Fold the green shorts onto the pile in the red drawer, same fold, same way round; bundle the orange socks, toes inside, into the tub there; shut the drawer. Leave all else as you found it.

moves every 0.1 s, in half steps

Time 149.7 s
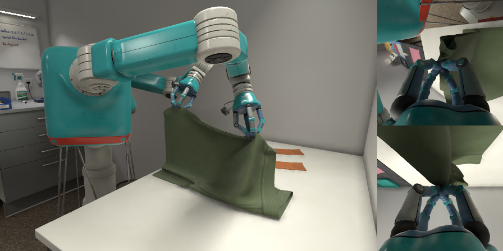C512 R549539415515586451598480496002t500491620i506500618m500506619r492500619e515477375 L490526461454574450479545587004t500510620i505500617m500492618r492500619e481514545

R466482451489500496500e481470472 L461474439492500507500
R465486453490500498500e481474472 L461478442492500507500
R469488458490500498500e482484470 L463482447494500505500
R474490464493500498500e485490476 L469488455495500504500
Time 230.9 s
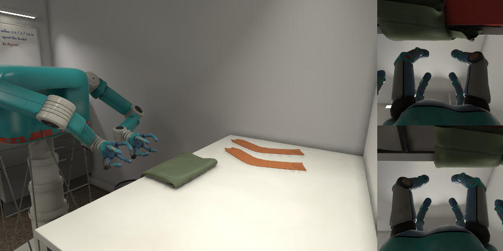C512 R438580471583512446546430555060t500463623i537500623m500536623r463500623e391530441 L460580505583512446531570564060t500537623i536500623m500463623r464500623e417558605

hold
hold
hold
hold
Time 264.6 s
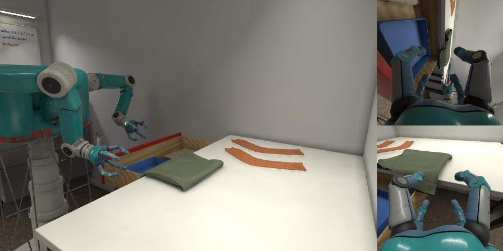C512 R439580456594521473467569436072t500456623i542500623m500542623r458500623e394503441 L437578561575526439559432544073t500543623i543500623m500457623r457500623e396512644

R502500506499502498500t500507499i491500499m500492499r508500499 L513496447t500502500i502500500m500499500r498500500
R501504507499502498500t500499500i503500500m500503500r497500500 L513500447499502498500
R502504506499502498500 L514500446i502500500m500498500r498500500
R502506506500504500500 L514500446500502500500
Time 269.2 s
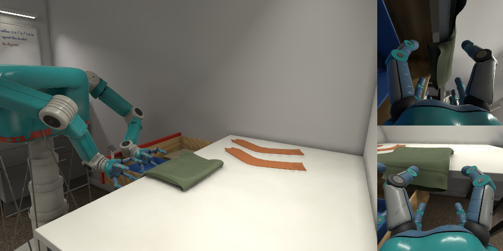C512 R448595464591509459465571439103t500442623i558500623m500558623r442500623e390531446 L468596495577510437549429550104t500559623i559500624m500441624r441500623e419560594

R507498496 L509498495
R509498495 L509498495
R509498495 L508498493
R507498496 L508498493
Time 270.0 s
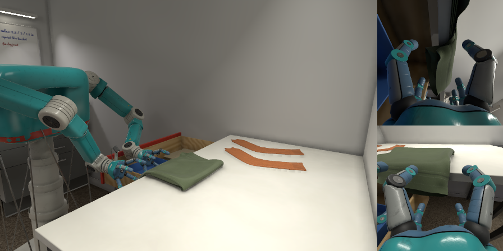C512 R452596462591509459465571439106t500441623i559500623m500560623r441500623e390531445 L472596492578509438549429551105t500560623i559500624m500441624r441500623e420560590

R509496495e498510489 L509498495
R508498493e498510489 L508496493
R507498496e498508491 L508498493
R507496496 L509498495
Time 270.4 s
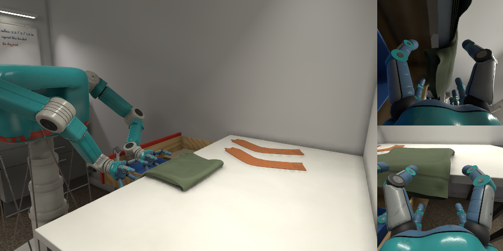C512 R454596461591509459465571439106t500441623i559500623m500560623r441500623e389533442 L474596491578509438549429551105t500560623i559500624m500441624r441500623e421560588

R509498495 L507496496
R509498495 L506496495
R509498495 L508498493
R509496495 L509498495
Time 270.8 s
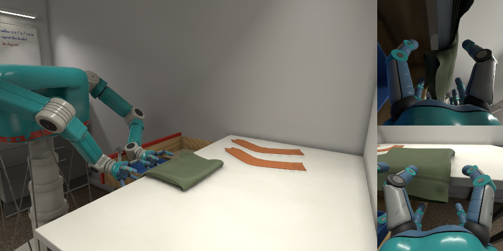C512 R457596459591509459465571439106t500441623i559500623m500560623r441500623e389533442 L476596490578509438549429551105t500560623i559500624m500441624r441500623e421560587

R509496495 L509496495
R507496496 L508496493
R507498496 L508498493
R509498495 L508498493
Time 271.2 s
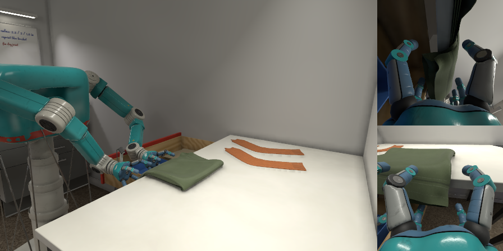C512 R459596458591509459465571439106t500441623i559500623m500560623r441500623e389533442 L478596488578509438549429551105t500560623i559500624m500441624r441500623e422560585

R509498495 L508498493
R508496493e498508491 L508496493
R506496495e497512487 L507496496
R507498496e496510493 L507498496
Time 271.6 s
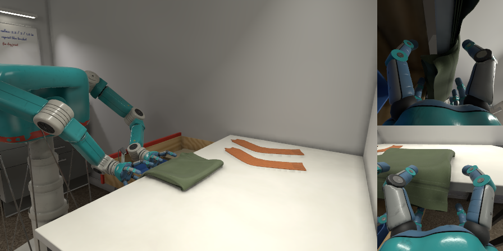C512 R461596457591509458465571439106t500441623i559500623m500560623r441500623e389534440 L480596487578509438549429551105t500560623i559500624m500441624r441500623e422560583

Re497506497
hold
R497496500
R497496500499500498500
hold
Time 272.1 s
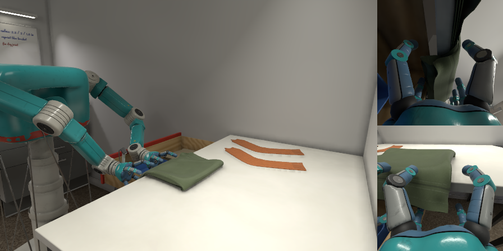C512 R461596457591509458465571439106t500441623i559500623m500560623r441500623e388535440 L481596487578509438549429551105t500560623i559500624m500441624r441500623e422560582

Rt500503500i499500500m500498500r501500500 L497496500t500497500i497500500m500503500r503500500
R498494501t500508501i492500501m500491501r508500501 L496492501500502500500t500494501i494500501m500506501r507500501
R498490501t500506500i495500500m500494500r505500500 L494490502498502501500t500498500i501500500m500499500r501500500
R497490500498502501500t500502500i499500500m500499500r501500500 L494488502t500497500i497500500m500503500r504500500
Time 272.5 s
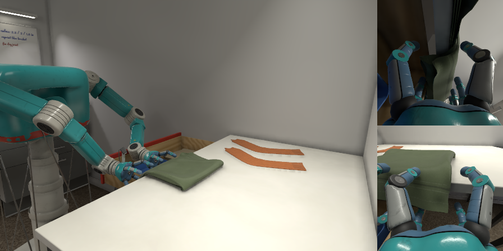C512 R461595457591508459465571438094t500446624i555500624m500554623r445500624e389535439 L480595487577509437549430551098t500556624i556500624m500444624r445500624e423559583

R497490500t500503500i493500500m500493500r507500500 L496490501i498500499m500502499r503500499
R497490503500500500500t500501500i496500500m500497500r504500500 L497490500
R498490504t500502500m500495500 L498490501t500497500i497500500m500503500r505500500
R498490504t500502500i497500500m500497500r504500500 L497490503i496500500m500504500r505500500
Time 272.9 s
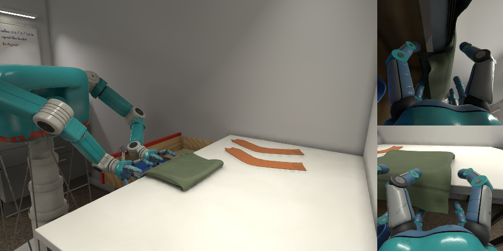C512 R461594457590509458465570438089t500448623i551500623m500551623r449500624e389533439 L480594487577509437550430551095t500554624i554500623m500446623r448500623e423559584

R498490504t500503500i496500500m500495500r504500500 L497490503t500491500i495500500m500505500r506500500
R497490503t500503500i496500500m500495500r504500500 L496490501r505500500
R497490503t500508500i495500500m500495500r504500500 L496490501t500491500i491500500m500509500r505500500
R498490504t500503500i495500500m500495500r505500500 L496490501i495500500m500505500r505500500
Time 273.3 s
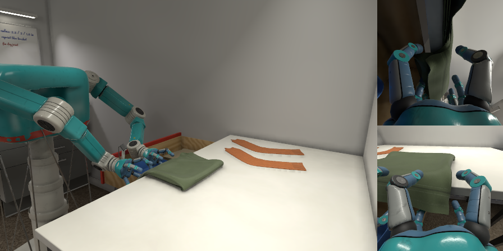C512 R460592458590509458465570438080t500452623i547500623m500546623r453500623e390532439 L479592487577509437550430551081t500545624i549500623m500451623r454500623e423558585

R498492504t500507500i495500500m500495500 L497490500t500495500i495500500m500509500r505500500
R498492504i495500500m500495500r505500500 L497490500t500496500i495500500m500505500r505500500
R497492503i495500500m500495500r505500500 L496490501t500495500i495500500m500505500r505500500
R497492503t500505500i495500500m500495500r505500500 Lt500495500i495500500m500505500r505500500
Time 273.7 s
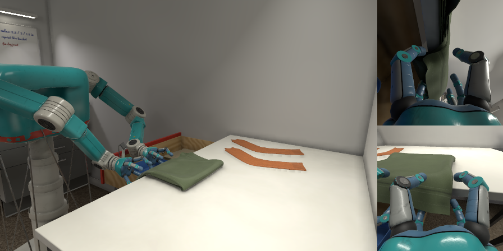C512 R460591459590509458465570438068t500459623i541500623m500540623r458500624e390531439 L479591487577509437550430551068t500539624i542500623m500458623r459500623e423558586

R498494504t500505500i495500500m500495500r505500500 L497494503t500494500i495500500m500505500r505500500
R500494503t500505500i495500500m500495500r505500500 Li495500500m500505500r505500500
R498494504t500505500i495500500m500495500r506500500 L497496500t500494500i495500500m500505500r505500500
R498494504t500506500i494500500m500495500r506500500 L497494500i495500500m500505500r505500500
